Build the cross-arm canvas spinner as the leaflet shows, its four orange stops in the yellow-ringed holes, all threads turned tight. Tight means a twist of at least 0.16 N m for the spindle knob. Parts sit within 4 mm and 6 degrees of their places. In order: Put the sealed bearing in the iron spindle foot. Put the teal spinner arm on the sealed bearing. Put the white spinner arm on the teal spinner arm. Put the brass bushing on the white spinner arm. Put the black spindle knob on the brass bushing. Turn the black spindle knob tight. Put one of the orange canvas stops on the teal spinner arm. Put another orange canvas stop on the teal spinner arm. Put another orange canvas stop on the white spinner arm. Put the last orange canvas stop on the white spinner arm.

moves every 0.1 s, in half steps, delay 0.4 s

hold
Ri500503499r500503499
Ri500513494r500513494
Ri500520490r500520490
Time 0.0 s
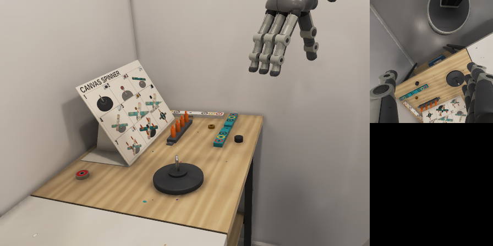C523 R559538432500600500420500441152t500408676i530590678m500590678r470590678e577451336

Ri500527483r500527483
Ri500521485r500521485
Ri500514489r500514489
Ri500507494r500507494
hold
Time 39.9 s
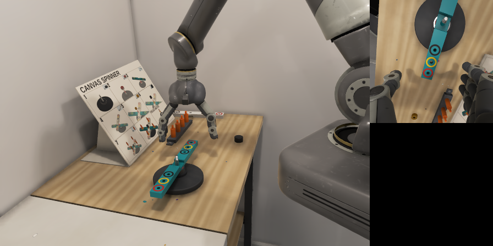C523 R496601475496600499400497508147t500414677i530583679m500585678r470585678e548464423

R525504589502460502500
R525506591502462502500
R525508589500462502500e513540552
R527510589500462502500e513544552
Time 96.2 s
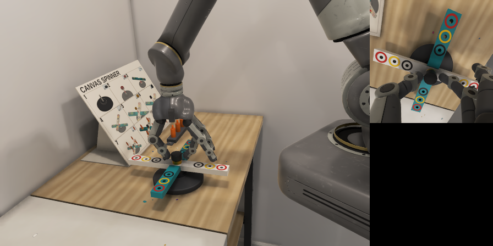C523 R487602442500600501600500507036t500469676i530603672m500528678r470606672e543460405

R498500500500390500500
R500500500500392500500i500502498
R498500498500392500500
R498500500498390500500
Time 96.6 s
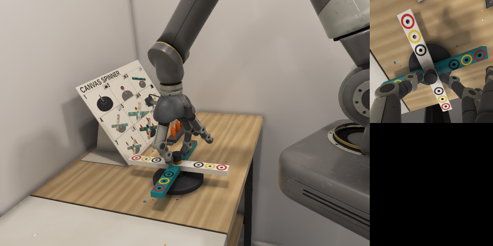C523 R487602442500600500560500580037t500469676i530622659m500529678r470617664e546460410

R500500500498390500500
R500500498500390500500
R501500496500390500500
R500500498500392500500
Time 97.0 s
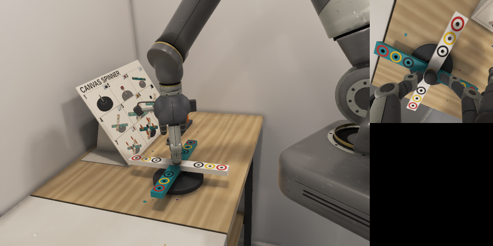C523 R486602442500600500480500598037t500469676i530624657m500529678r470625657e549461416

R502500500500392500500e517508533
R502500498500390500500
R502500498500390500500
R502500498500390500500
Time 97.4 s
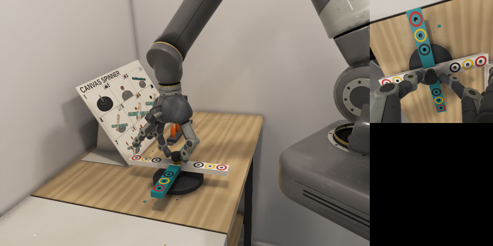C523 R486602442500600500413500550037t500469676i530625657m500529678r470625657e551462422

R502500500500392500500
R502500502500392498500
R502500500500390498500
R500500500500390500500
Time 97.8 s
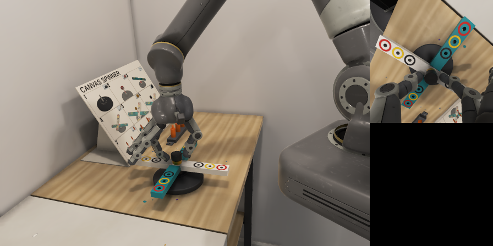C523 R486602442500600500405500468037t500469676i530625657m500529678r470625657e555464428

R502500500500394500500
R502500500500396500500
R500500502500396500500e517518535
R502500502500396500500t500505500m500495500
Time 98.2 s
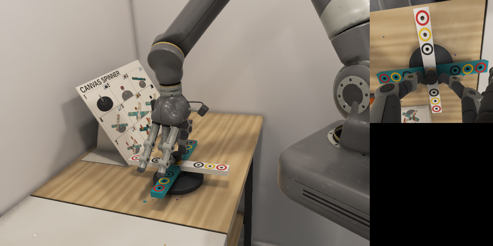C523 R487602442501600500461501408037t500469676i530625657m500529678r470625657e558466434

R502500502500396500500
R502502500500396498500t500505500m500495500e526540556
R498502500500406500500t500501500m500495500e531552567
R500500502498422500500m500495500
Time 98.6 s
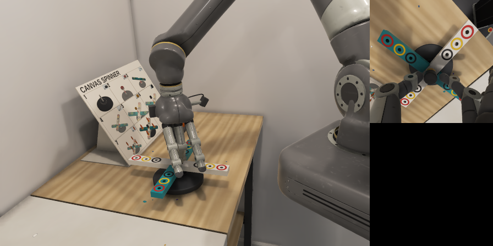C523 R487602442500600501540501408037t500469676i530625657m500529678r470625657e562469441

R500500498500452500500t500503499m500498499
Rt500507498i500497503m500493497r500498502
Rt500511496i500493506m500488495r500494505
Rt500511497i500493506m500486495r500490508
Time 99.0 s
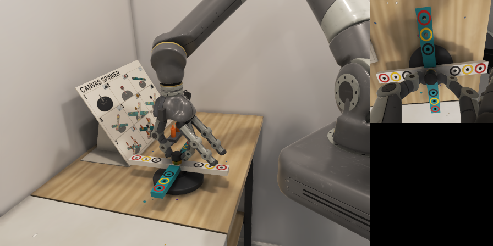C523 R487602443500600500592500460029t500471676i530625657m500523678r470625657e568477452

R500498500500504500500t500511497i500492506
R502498498500528500500i500492506r500492506
R502498498500558500500i500492506m500486495r500492505e495492491
R500498498500580500500i500492505r500492505e486480474
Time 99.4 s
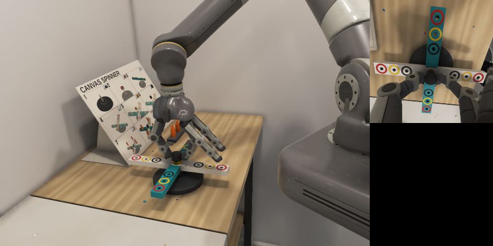C523 R487603442500600501596501473026t500473676i530620661m500522678r470621660e568478453

R500498498500594500500i500492505r500492505e470456441
R501498496500602500500i500492505r500492505e469456437
R500498498500604500500i500492505r500492505
R500498498500604500500r500493504
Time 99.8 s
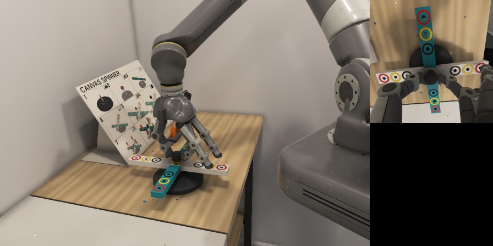C523 R487603442500600501584501446026t500473676i530611668m500522678r470610668e568477452

R498498498500604500500
R498498498500604500500
R498498500500604500500
R498498500500606500500
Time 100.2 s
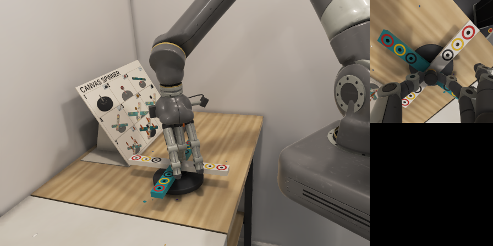C523 R487603442500600501521501402026t500473676i530601674m500522678r470601674e562470441

R498498500500608500500
R498498502500610500500
R498498502500610500500
R498498502500610502500
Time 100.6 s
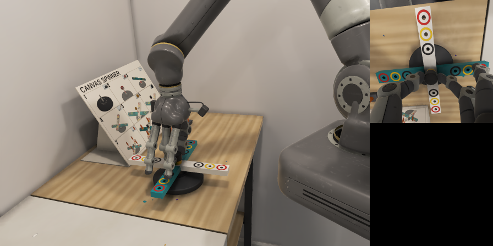C523 R487603442501600500444501417025t500473676i530599675m500522678r470598675e558466435

R500498502500610502500
R500498502500610500500e489494478
R500498502500610500500
R501498504500610500500
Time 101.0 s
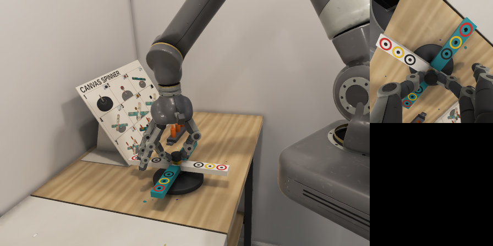C523 R486603442501600499401501486025t500473676i530599675m500522678r470598675e554464428

R502498502500610500500
R502498502500610500500
R502498502500610500500
R504498503500610500500
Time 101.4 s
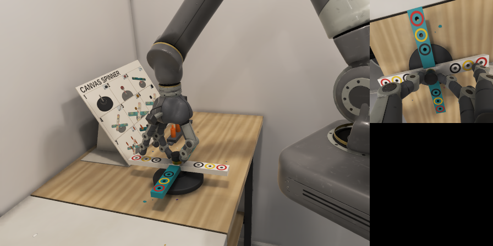C523 R486603442500600499424500565026t500473676i530599675m500522678r470598675e552462423

R504498503500610500500
R504498501500604500500
R504498501500590498500
R502498500500564498500
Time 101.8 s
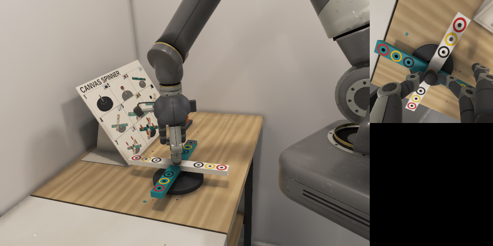C523 R486603442499600499499501600025t500473676i530599675m500522678r470598675e549461417

R502498500502530500500
hold
R502498500500500500500
hold
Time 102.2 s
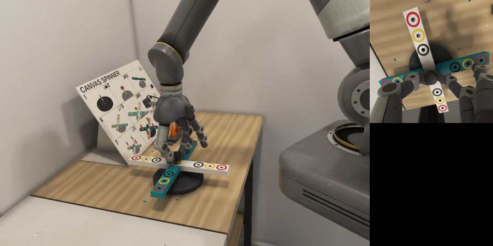C523 R486603443499600499566501575026t500473676i530599675m500522678r470598675e546461412

hold
R502498500500514500500t500513496i500501499m500483494
R502498500500530500500t500520492i500502498m500472487r500501499e500498498
R502498500500536500500t500524490i500501499m500466484r500500499
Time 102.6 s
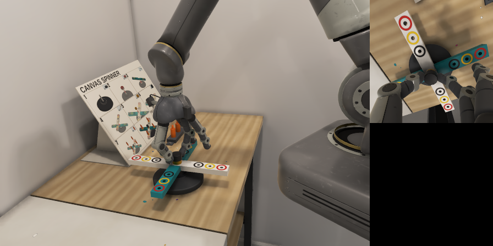C523 R486603443499600500572501569026t500473676i530599675m500522678r470598675e545461411

R502498500500538500500t500525490i500498501r500499500
R502496498500538500500i500495502m500466484r500497501
R502496498500538500500
R502496500500536500500i500497501
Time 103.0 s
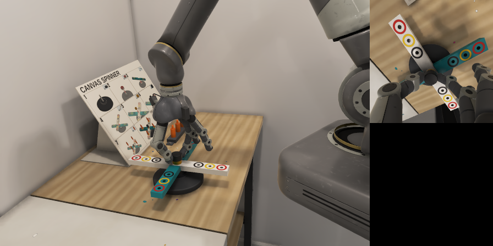C523 R486603443499600500582501558024t500474676i530600674m500521677r470598675e545460410

R502496498500536500500
R502496498500538500500
R502496498500538500500
R502496498500538500500
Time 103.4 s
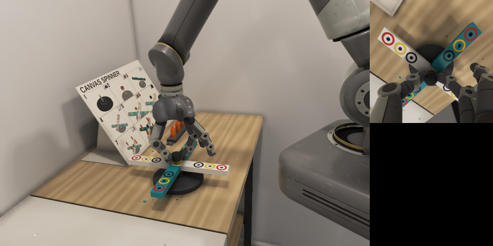C523 R486603443499600500595501532024t500474676i530595676m500521677r470595676e544460409

R502496498500538500500
R502496498500538498500
R502496498500536498500
R502496498500528500500
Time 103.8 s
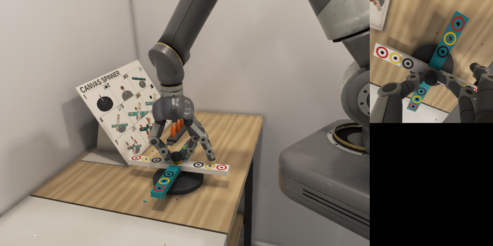C523 R487603443499600501600501504024t500474676i530595676m500521677r470595676e543460406

R500500500500488500500
hold
hold
R502498498500502500500
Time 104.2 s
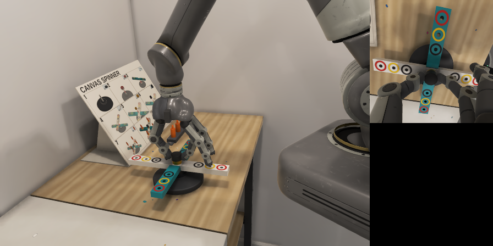C523 R487603442500600501597500478024t500474676i530595676m500521678r470595676e542461404

hold
Rt500513495m500480492
Rt500501500m500498500
Rt500499500m500501500
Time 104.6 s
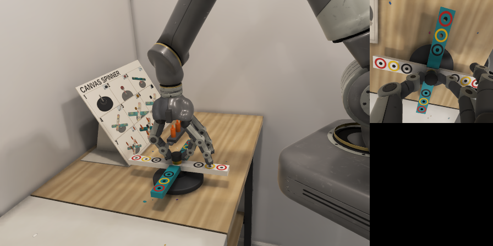C523 R487603443500600501599500485024t500474676i530595676m500521678r470595676e542461405

Rt500498500m500502500
Rt500497500m500503500
R500500500t500496500i500507497m500506500r500507497
Rt500496500i500518490r500518490
Rt500498500i500520488r500520488
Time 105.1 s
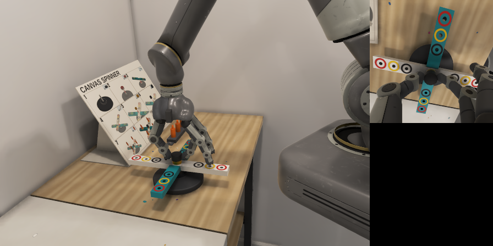C523 R487603443500600501599500485028t500472676i530595676m500523678r470595676e542461405

Ri500516489r500518488
Rt500501500i500513490m500501500r500513491
Ri500509493r500508493
Ri500506495r500504496
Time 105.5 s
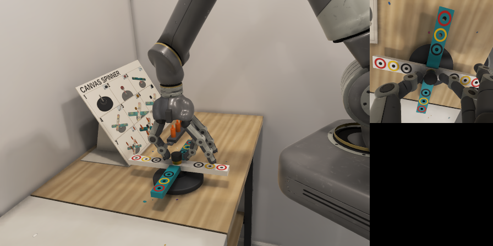C523 R487603442500600501599500485038t500467676i530610668m500529678r470610668e542461404

Rr500503497
Rr500503497
Rr500503497
R500494500t500502499m500498499r500504496
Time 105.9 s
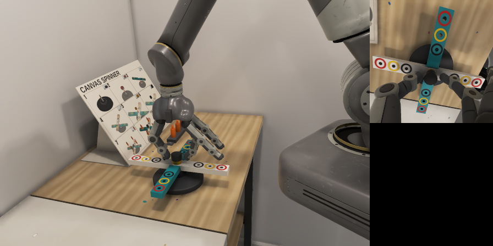C523 R487603442500600501599500485038t500468676i530623659m500529678r470621660e542461404

R500482500t500505498i500498502m500493498r500504497
R499470510500498500500t500501500i500501500m500499500r500506495
R497464532500492500500t500503499i500499501m500496499r500504496
R495470564498482498500t500500501i500501499m500501501r500503497
R492484596498474498500t500501500i500500499m500498500r500501499
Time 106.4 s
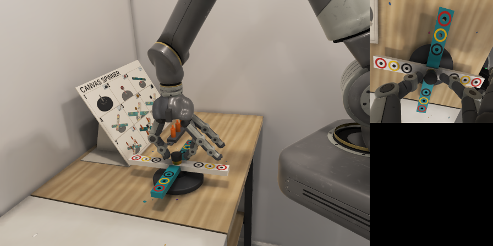C523 R487602442500600501599500485036t500469676i530624657m500528678r470619662e542460404

R491498614500470498500t500504499i500499500m500494499r500496503
R490504620500468498500t500500501i500505496m500501500r500501499
R488508620500468498500t500499501i500503497m500503501
R488512620500468498500i500503497
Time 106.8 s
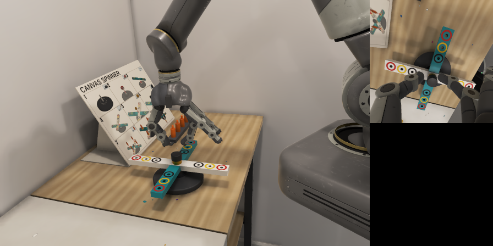C523 R486595452501600500600499494031t500471675i530622660m500526677r470624658e544460406

R491516618500468498500i500505496r500501499
R491520616502468498500i500503497
R490524608502470498500
R491526592502476500500i500505496
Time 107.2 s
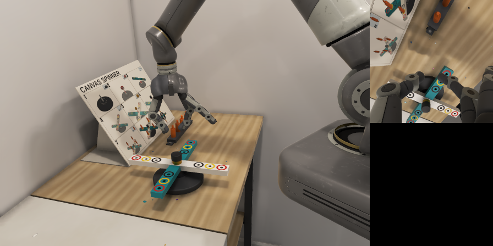C523 R483596479503600500598497519031t500471676i530620661m500526678r470624657e538467420

R494524570502482500500i500503497e497544548
R496522540502488500500
R497518518i500505496
R499508506i500503497
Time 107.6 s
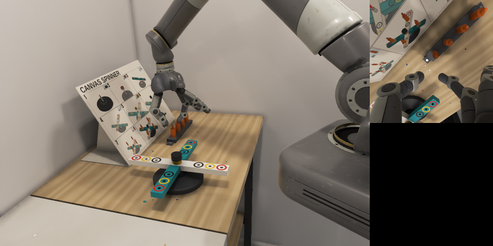C523 R481601503505600501591495541032t500471676i530618663m500526678r470625657e533480435

hold
Ri500505496
Ri500504497
R498502500
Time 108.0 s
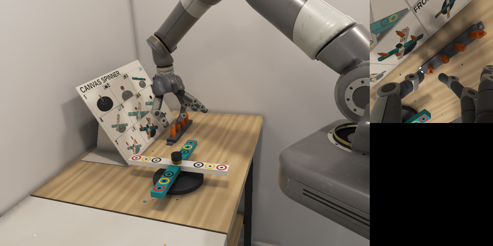C523 R481606511505600502588495548032t500471676i530619662m500526678r470625657e532488443

R498508500500498500500i500505496
R498516500i500504496
R500526500
R500530500502500500500i500504497
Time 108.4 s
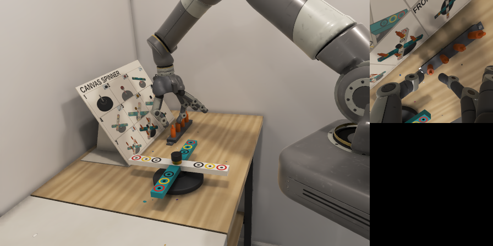C523 R481605512504600502588495548032t500471676i530620661m500526678r470625657e532488443

R500528500
R500520500i500503497
R500512500
R500506500
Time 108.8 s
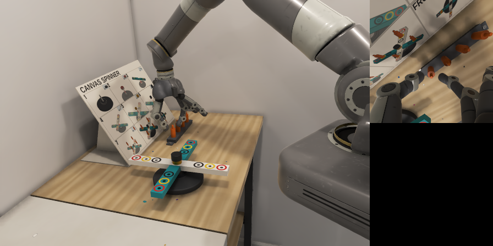C523 R480610512504600502587495548032t500471676i530621660m500526678r470625657e531490444

hold
hold
Rt500506500m500495500
hold
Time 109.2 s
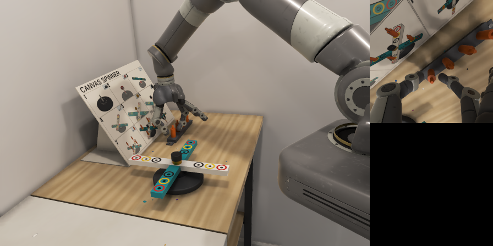C523 R480614512504600503587495548032t500471676i530625657m500526678r470625657e530492445

Rt500506500m500495500
Rt500506500m500495500
Rt500506500m500495500
Rt500506500m500495500
Rt500502499m500497499
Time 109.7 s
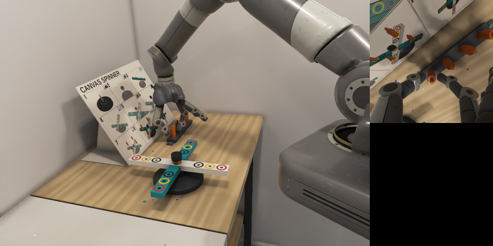C523 R480614512504600503587495548024t500476676i530625657m500523678r470625657e530492445

Rt500507497i500496504m500489496r500496504
Rt500512495i500493506m500481492r500493506
Rt500514494i500493506m500478490r500493506
Rt500514494i500492506m500478490r500492506
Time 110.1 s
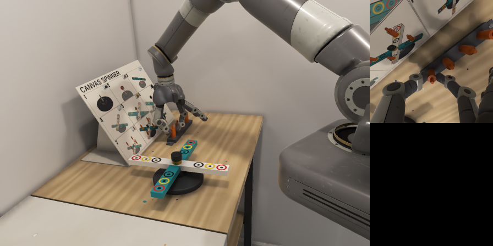C523 R480614512504600503587495548016t500480677i530625657m500519679r470625657e530492445

Ri500492506m500478491r500492506
Ri500492506r500492506
Ri500492505r500492505
Ri500492505r500492505
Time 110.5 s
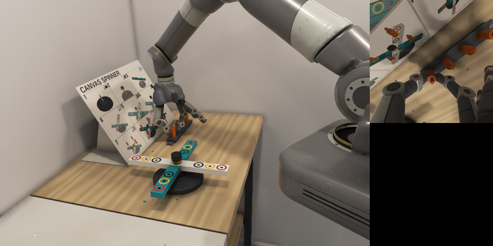C523 R480614512504600503587495548013t500481676i530618663m500518678r470618662e530492445

R500494500i500493504r500492505
R500484500i500493504r500492505
R501466496500498500500
R501444490500494500500i500495502r500497501
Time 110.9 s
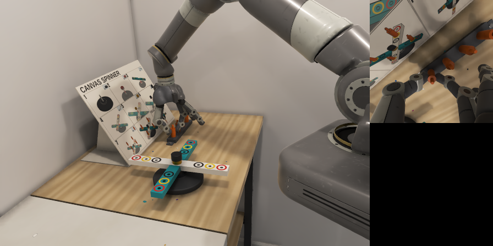C523 R480614512504600503587495548013t500482675i530608670m500518678r470608670e530492445

R500428472500486500500
R500422443500472500500i500496501r500499500
R498428419498460500500i500496502r500497501
R498442401498454498500
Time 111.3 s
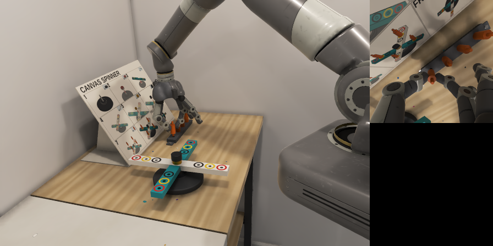C523 R480609511504600503587495549013t500482675i530601674m500518678r470600675e531490444

R497458394500450498500r500496501
R496470390500446500500
R498478387498446500500
R500484387498446498500
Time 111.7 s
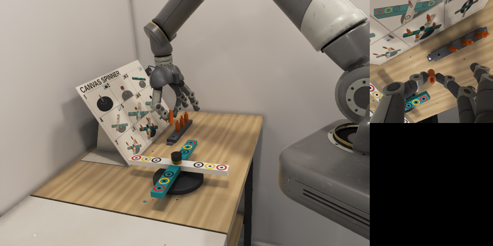C523 R480593497503600504573495568013t500482675i530595676m500518678r470597675e537477434

R498490387498446498500
R497494386498446500500
R498500389498446500500
R498506389498446500500
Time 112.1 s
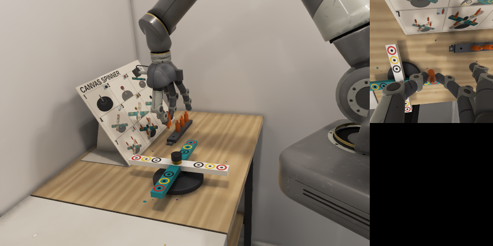C523 R480586473501600505540495592013t500482675i530594677m500518678r470594676e545465421

R498512389498446500500
R498516391500448500500
R498522401500452500500
R498528419498462500500
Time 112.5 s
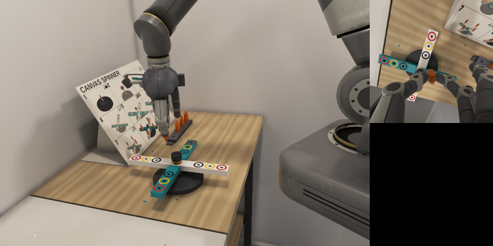C523 R479586448499600506498494600013t500482675i530594677m500518678r470594676e551458411

R500532443498474500500e489506504
R500530470498484500500
R500520488498492500500
hold
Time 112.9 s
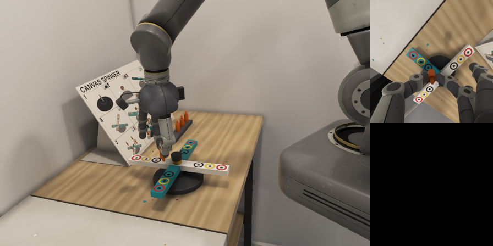C523 R479590425497600505461494592013t500482675i530594677m500518678r470594676e553455404

hold
hold
R500500500
hold
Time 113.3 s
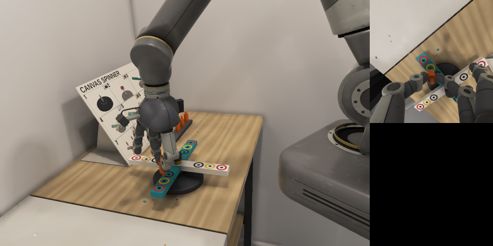C523 R479595419497600504451495587013t500482675i530594677m500518678r470594676e551457405

R500506500502500500500
R498514500504500499500
R498516498504500499500
R498516500
R502514500
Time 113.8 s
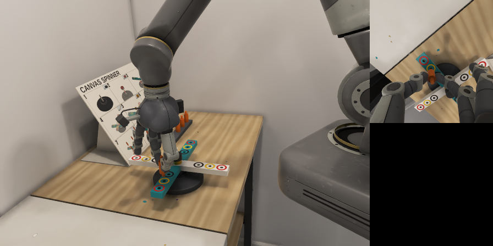C523 R479595419497600504451495587013t500482675i530594677m500518678r470594676e550457405

R502512500
hold
hold
hold
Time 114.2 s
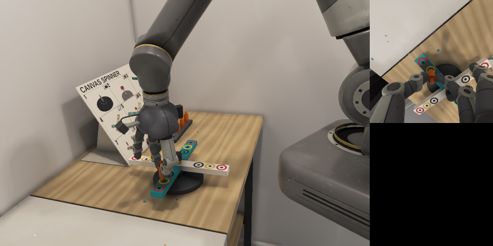C523 R478599418498600506451493587013t500482675i530594677m500518678r470594676e548458405

hold
R500506500
R500512500t500510497m500484494
Rt500503499m500495498
Rt500499500m500501500
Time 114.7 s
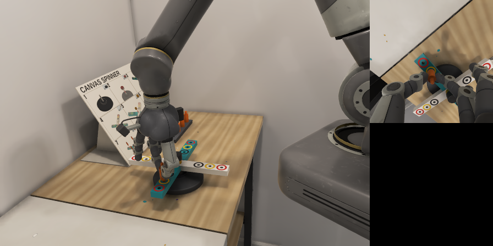C523 R479600418498600506451493587013t500482675i530594677m500518678r470594676e547458406

Rt500498500m500502500
Rt500497500m500503500
Rt500496500m500503500
Rt500492500i500515492m500506500r500514493
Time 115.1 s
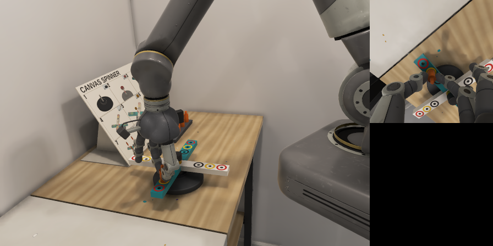C523 R478602418498600506451493587014t500481676i530594677m500518678r470594676e546459406

Ri500520488r500517491
Ri500520487r500521488
Ri500515489r500514491
Ri500510493r500512491
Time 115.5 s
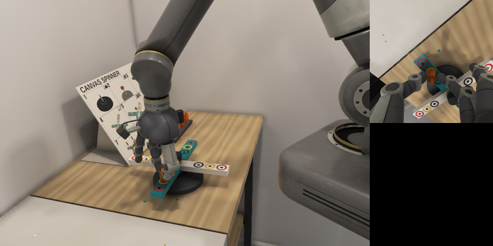C523 R478602418498600506451493587020t500478676i530594677m500522678r470594676e546459406

Ri500507495r500508493
Ri500504496r500506495
Ri500502498
hold
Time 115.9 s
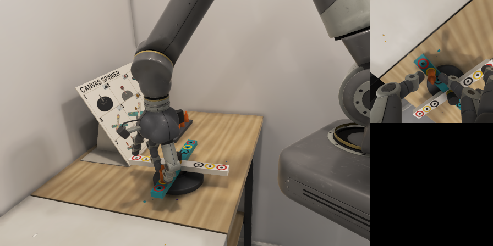C523 R478602418498600506451493587032t500472676i530616663m500526678r470616664e546459406

R500498500
R500486500i500501500
R499470504500502500500
R501450518500508500500
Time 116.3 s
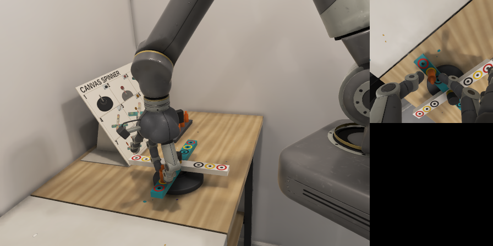C523 R478602418498600506451493587032t500471676i530623658m500527678r470624657e546459406

R504440541500518500500
R505448576500532500500
R505464604498544500500
R505482616498550500500
